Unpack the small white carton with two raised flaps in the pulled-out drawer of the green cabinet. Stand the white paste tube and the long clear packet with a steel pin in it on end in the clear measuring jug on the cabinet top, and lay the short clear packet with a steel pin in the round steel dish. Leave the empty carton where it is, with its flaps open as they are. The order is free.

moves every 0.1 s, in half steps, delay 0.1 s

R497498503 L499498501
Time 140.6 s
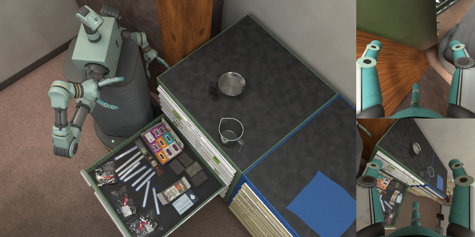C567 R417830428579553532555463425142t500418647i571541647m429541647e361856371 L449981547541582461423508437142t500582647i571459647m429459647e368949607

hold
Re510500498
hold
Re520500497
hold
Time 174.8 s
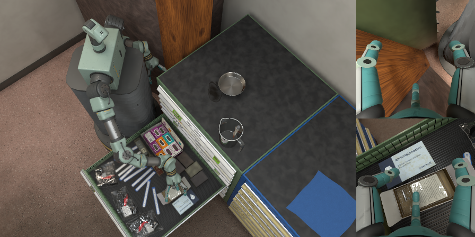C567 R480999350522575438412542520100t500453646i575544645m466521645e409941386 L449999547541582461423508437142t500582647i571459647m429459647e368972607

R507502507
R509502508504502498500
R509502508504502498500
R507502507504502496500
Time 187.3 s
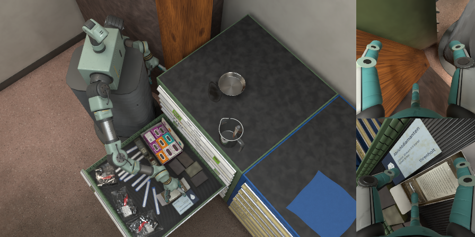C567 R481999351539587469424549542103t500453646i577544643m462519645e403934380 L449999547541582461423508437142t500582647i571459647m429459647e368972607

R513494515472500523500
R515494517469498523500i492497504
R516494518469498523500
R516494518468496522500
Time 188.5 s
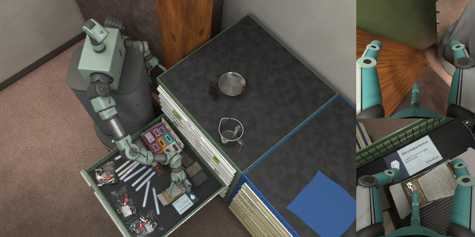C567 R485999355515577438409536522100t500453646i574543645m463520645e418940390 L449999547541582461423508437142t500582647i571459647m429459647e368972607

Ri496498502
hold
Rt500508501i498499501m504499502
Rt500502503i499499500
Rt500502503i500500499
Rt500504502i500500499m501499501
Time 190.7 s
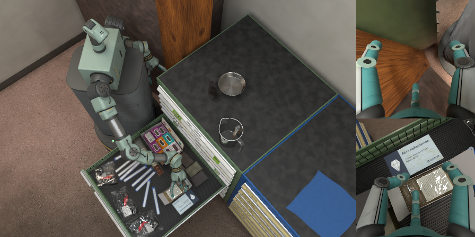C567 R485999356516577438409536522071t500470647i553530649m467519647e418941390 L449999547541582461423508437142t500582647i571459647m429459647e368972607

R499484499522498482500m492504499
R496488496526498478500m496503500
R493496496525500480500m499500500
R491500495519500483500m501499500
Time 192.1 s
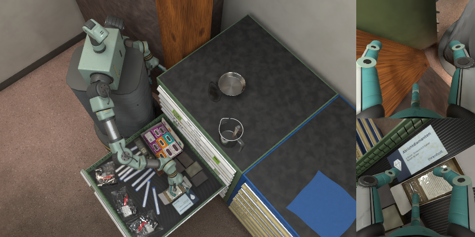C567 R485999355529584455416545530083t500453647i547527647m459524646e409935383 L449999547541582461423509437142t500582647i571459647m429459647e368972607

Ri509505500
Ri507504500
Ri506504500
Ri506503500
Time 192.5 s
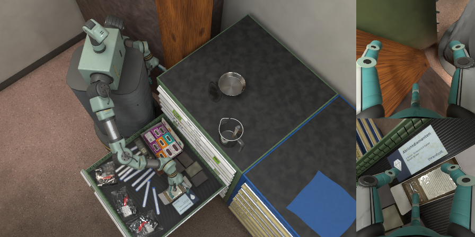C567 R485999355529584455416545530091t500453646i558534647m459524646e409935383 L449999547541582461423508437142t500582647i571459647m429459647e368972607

Ri505503500
Ri505503500
Ri505503500
Ri505503499
Ri506503499
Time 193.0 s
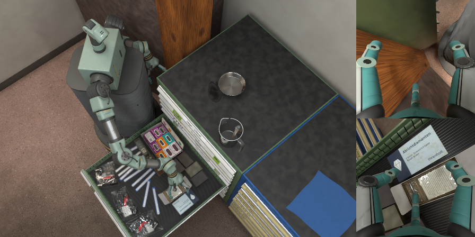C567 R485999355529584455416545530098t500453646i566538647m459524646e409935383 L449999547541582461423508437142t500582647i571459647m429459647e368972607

Ri506503499
Ri505503499
R497498500504500496500
R494500497511502488500i502502499
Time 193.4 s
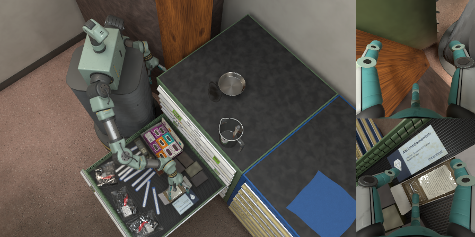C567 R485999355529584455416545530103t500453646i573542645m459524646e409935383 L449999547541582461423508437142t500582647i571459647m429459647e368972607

R491502495517504483500i502501499
R490504493519504480500
R489504495519504480500
R490502493518504481500
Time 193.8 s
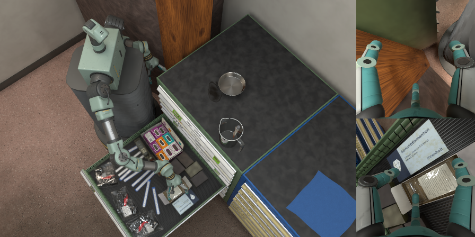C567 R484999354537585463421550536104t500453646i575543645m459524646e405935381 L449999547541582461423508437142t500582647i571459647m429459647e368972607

R490502496517502483500
R494502497514500485500
R496500499510500490500
hold
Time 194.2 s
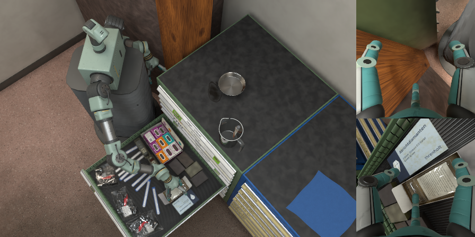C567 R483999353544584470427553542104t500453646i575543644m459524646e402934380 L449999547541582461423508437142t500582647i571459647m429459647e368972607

R502498504503500497500
R503496506
hold
R500496503i499501501
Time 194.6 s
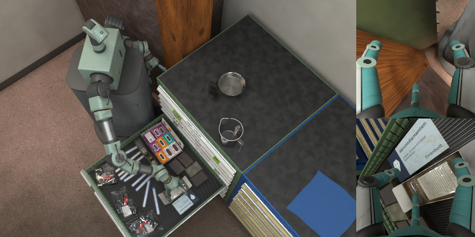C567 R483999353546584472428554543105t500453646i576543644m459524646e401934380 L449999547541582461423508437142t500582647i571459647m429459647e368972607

R497498500503500497500i498501501
R494498497504498496500i497500502
R493500496506498494500i496500502
R494502497506496494500
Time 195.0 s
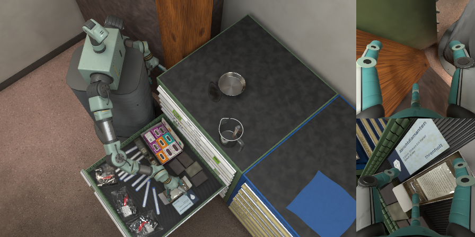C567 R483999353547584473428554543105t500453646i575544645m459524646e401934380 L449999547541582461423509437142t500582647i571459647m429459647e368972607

R497506497501496499500i499500500
R500508500496498502500i503501498
R502508504493498504500i503500498
hold
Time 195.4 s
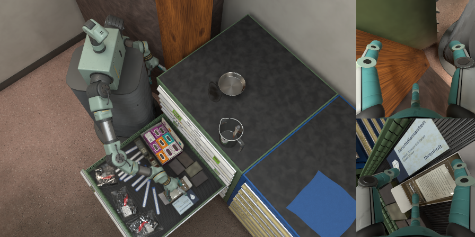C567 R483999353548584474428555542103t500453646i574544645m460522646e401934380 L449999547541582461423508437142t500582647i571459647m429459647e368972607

R499504501497500503500i502499499
hold
hold
Ri501500500
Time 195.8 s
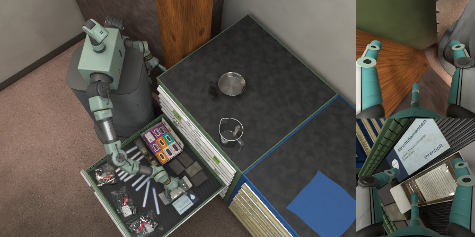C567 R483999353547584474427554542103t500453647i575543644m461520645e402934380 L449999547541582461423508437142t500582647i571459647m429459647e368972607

hold
Ri500500501
Ri500501500
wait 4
R497502500500500500500
R499504501501500499500
hold
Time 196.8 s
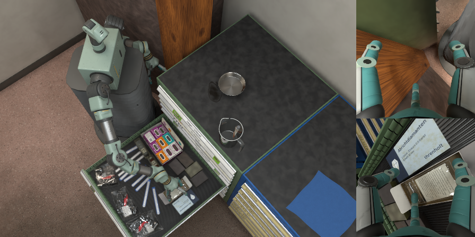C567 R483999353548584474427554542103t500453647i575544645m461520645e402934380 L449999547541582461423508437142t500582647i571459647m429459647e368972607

Ri500499500
Ri500500499
Ri501500499
Ri500500499
Ri499501500
Ri495498502
Ri492497503
hold
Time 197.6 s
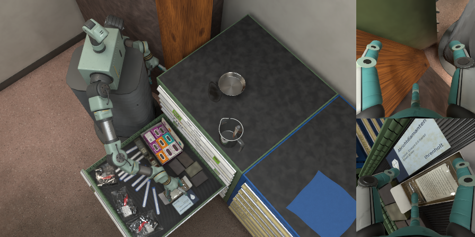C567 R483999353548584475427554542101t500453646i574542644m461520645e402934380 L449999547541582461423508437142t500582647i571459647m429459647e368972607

Ri494498503
Ri495499502m499504501
Ri496499502
Ri496500501
hold
Ri497500501
Rm499503501
hold
Rm498503501
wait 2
R500502503i497500501
R502502504496500502500
R502502504494500503500m497503501
R502502504493500504500i498500501
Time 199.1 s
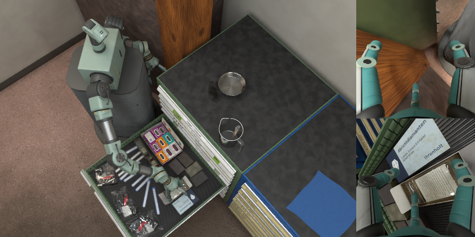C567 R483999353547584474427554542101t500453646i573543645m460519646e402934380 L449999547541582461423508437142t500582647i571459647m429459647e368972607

R502500504493500507500
R503500506492500509500
R503498506488500510500i497499501
R504496507483500515500m497505501
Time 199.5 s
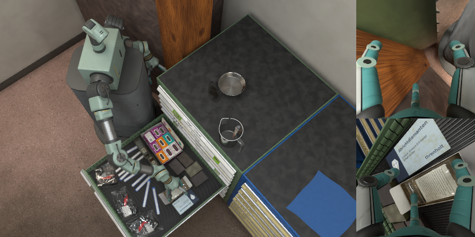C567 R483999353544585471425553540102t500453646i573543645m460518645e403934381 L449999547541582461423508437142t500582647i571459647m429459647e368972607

R506496508479500519500
R509494511477500525500m497505501
R510496512475500529500i497498501
R512496511474500533500i497498502
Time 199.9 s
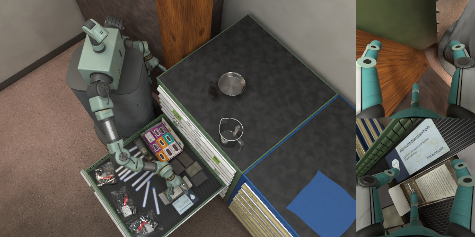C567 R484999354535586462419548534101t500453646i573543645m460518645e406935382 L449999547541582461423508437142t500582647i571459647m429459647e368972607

R512496511471502533500m496505501
R513496512471500533500
R513498512471500530500m495504501
R512498511471498530500m494503501
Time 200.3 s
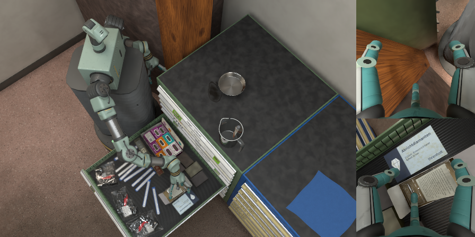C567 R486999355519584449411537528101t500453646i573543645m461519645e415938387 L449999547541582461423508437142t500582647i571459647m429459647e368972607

R512498511472498526500i497498501
R509498511474498522500
Rm493503501
R502502504490500507500m492503501
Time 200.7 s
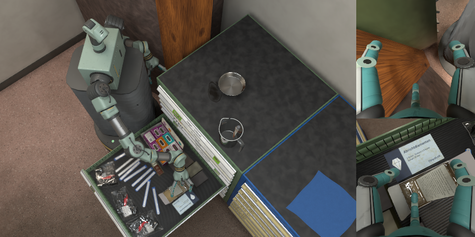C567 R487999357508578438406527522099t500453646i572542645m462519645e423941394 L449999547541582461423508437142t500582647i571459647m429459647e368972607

R499502501m492502501
Rm492501501
Ri499499501
Ri492497503m499502501
Ri495498502
Ri497499501m499502501
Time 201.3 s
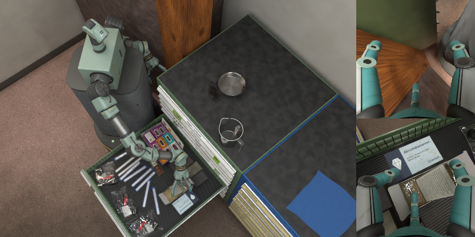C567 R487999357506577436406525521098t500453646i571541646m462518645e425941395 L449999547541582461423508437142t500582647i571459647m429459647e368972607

Ri498499500
Rm497502500
R499500501499500499500
Rm496501501
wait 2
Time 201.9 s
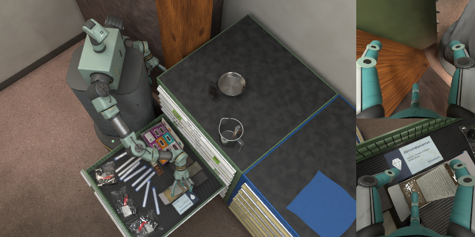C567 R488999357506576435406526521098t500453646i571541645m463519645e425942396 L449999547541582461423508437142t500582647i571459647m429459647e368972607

hold
Rm495501501
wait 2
R500502503496500502500
R502502504494500503500
R503504506494500506500m494502500
R503504506494500506500
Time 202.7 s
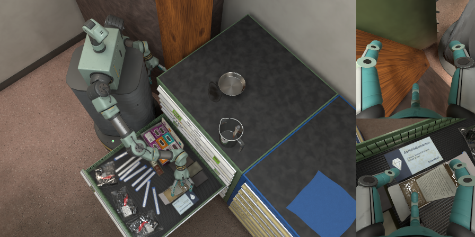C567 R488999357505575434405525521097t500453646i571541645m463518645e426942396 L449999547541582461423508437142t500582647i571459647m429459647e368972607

hold
Ri498499500m492501501
hold
hold
R503502503499502501500
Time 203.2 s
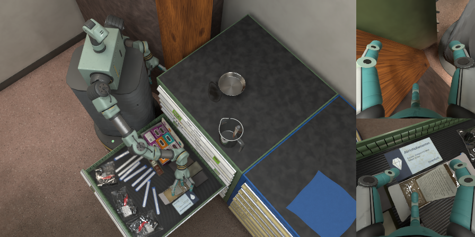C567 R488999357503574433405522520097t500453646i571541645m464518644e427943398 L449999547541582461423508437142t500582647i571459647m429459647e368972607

R504502504496502504500m491501501
R506504506494502506500
R506504506496502507500
Rm490501501
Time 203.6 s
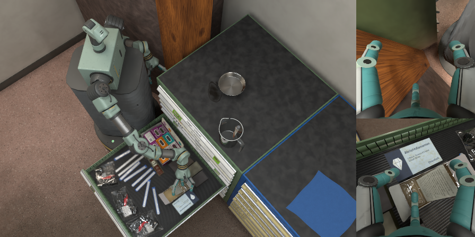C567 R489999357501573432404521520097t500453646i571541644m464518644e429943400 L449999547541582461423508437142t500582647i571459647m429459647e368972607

R502504504
hold
hold
Ri498498500m489502501
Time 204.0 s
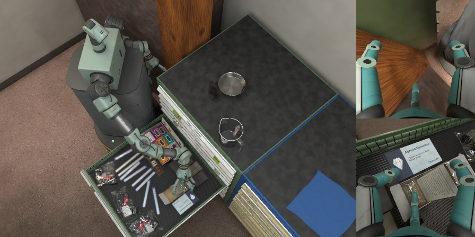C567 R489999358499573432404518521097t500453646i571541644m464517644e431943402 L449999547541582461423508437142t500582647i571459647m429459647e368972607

hold
Ri498498501
hold
R500504503497500500500i498499501m489504501
R502504504496498499500
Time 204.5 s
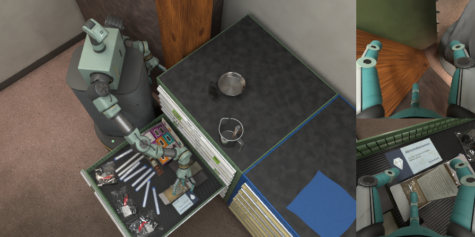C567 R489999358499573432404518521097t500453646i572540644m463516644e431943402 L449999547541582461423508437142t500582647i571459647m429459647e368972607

R502504507493496499500
R503504508491494497500
R503504508m488502501
R503504508
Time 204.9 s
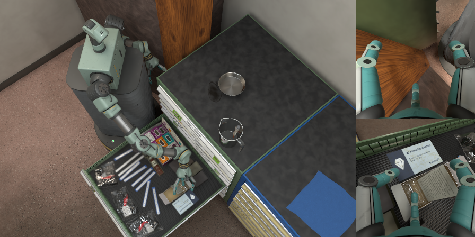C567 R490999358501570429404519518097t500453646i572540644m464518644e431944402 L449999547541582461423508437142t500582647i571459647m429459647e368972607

hold
Rm487501501
hold
R500504506
Rt500509500m495499502
Rt500507503
Rt500506503m494499502
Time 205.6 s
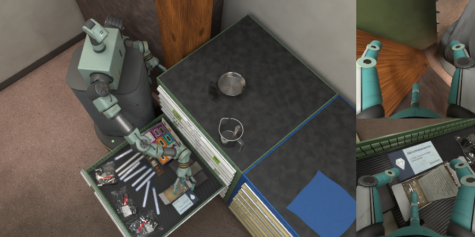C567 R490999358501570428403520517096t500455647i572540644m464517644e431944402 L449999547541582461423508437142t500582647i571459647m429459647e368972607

R499504504499500499500t500507503
Rt500511501m492499502
R500504503t500513500
Rt500514499m491499502
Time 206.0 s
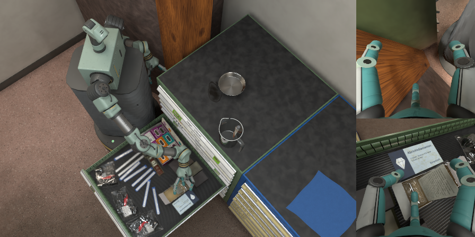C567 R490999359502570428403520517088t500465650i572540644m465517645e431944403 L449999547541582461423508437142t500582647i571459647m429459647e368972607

Rt500514498i498499501
Rt500513497
hold
hold
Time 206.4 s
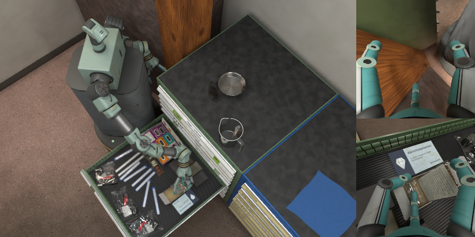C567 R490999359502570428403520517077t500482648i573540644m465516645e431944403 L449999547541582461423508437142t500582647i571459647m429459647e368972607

R500502503500500497500i498499500m489500501
R500500503501500496500i499499500
hold
R500500503i499499501
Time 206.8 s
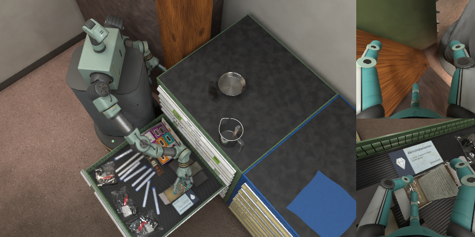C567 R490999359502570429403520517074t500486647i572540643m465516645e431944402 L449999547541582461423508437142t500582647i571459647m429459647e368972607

R497500503500502497500i498499501m506503502
Rm506502502
Rm505501502
R499498501
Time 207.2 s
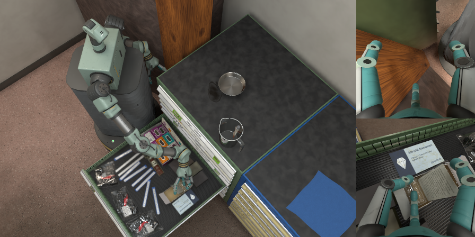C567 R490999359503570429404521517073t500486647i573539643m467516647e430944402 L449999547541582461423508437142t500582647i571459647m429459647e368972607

Rm503500499
Rm510496501
hold
Rm509496501
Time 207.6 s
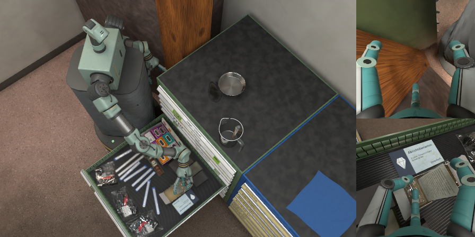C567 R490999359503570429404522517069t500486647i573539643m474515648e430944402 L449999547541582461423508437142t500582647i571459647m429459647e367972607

Rm511494499
Ri497499500m510494498
hold
hold
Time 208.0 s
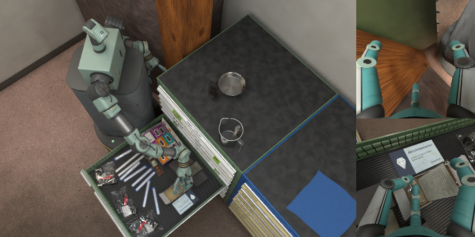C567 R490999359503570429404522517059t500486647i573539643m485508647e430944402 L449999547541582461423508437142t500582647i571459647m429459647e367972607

hold
Rm501500500
hold
Ri497499501
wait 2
R502492504503500497500
R507488507504500496500
R512482511505500491500i497499500
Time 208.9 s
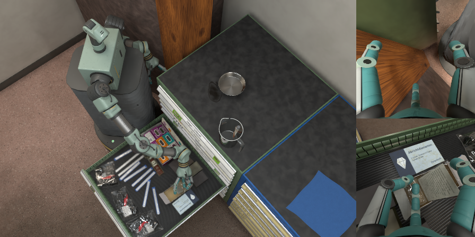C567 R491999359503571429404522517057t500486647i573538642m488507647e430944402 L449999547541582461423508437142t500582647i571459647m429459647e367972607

R517480514507500490500
R520478516508500488500
R520478516510500487500
R520476516510500487500i498499501
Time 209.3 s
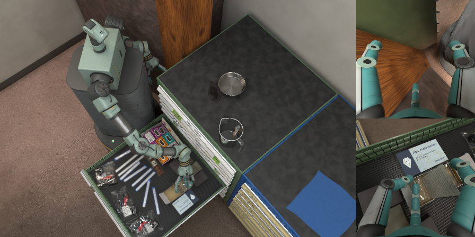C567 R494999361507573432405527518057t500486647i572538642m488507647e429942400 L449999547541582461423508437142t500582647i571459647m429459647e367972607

R520476516510500487500
R522478518510500487500
R520480516508500486500i498499500
R519482515507500487500
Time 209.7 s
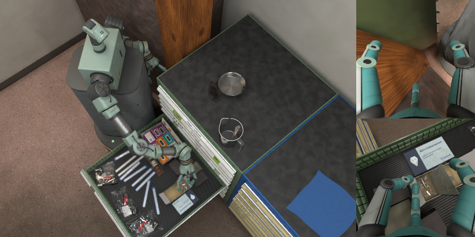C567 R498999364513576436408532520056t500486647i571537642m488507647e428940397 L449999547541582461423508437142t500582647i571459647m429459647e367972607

R517484514507500490500i498499500
R514486511
R509488508504500496500
R504490507
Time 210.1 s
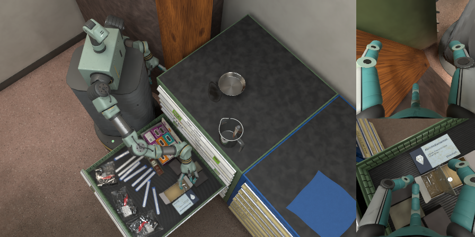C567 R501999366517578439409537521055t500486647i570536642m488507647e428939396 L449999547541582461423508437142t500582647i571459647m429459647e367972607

R502490504
R500486503
R499482501
hold
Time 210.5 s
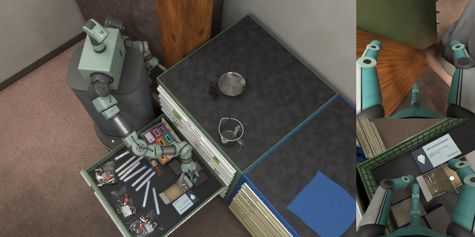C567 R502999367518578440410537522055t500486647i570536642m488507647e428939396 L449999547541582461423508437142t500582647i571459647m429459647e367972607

R499490501
hold
hold
hold
R484494493501500496500
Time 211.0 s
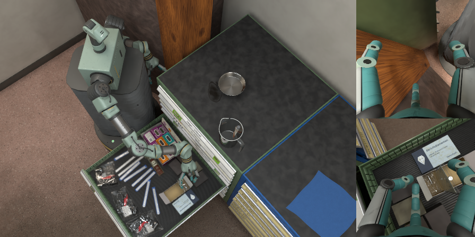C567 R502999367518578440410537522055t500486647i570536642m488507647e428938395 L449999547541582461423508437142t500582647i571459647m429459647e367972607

R469494487503500491500
R451498476507498481500
R443500473511498471500
R441504472513496469500
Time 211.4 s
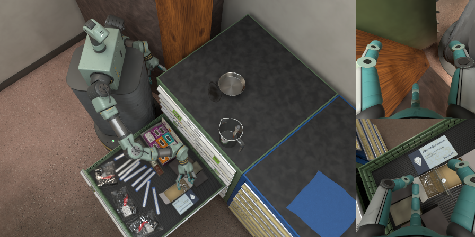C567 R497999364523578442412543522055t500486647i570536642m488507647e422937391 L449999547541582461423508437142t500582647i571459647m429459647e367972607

R447504477512496470500
R460504484509498479500
R471502489
R484500496503500494500
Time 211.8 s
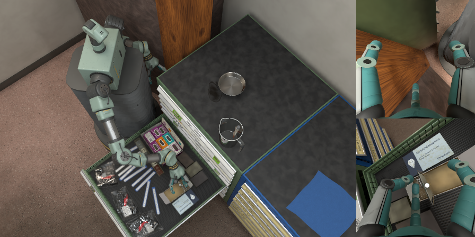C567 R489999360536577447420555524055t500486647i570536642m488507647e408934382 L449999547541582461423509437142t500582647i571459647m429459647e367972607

R493498499
hold
hold
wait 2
Ri490498503
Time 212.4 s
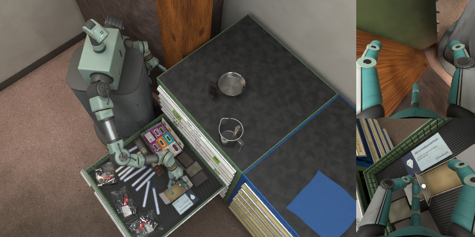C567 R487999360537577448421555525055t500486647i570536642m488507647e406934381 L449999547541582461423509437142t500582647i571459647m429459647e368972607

hold
hold
Ri495498502
Ri495498502
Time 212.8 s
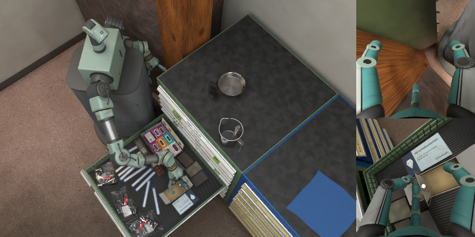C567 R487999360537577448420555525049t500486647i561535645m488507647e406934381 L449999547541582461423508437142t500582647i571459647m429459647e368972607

Ri495497502
Ri495497502
Ri495497502
Ri495497502
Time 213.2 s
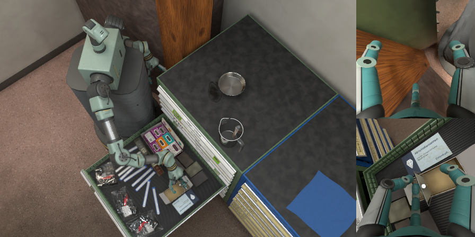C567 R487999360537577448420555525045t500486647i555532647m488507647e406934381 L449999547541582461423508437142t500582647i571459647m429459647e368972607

Ri494497502
Ri494497501
Ri493496501
Ri493496501
